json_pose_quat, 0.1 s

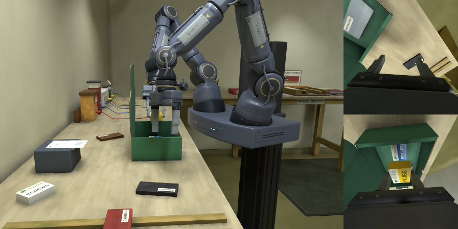R 384 -61 129, 18 44 -88, -93 37 0, 49. L 467 190 135, 10 16 -98, -25 96 13, 85. Base. Camera 823 923 351, -45 -87 -20, -89 46 1
{"right": {"position": [0.384, -0.061, 0.129], "rotation": [0.203, -0.544, 0.802, 0.137], "gripper": 0.049}, "left": {"position": [0.467, 0.190, 0.135], "rotation": [0.059, -0.123, 0.988, 0.074], "gripper": 0.085}, "base": [0.000, 0.000, 0.000]}

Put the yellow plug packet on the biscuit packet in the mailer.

{"right": {"position": [0.389, -0.055, 0.130], "rotation": [0.206, -0.544, 0.802, 0.136], "gripper": 0.046}, "left": {"position": [0.497, 0.240, 0.131], "rotation": [0.081, -0.205, 0.971, 0.090]}}
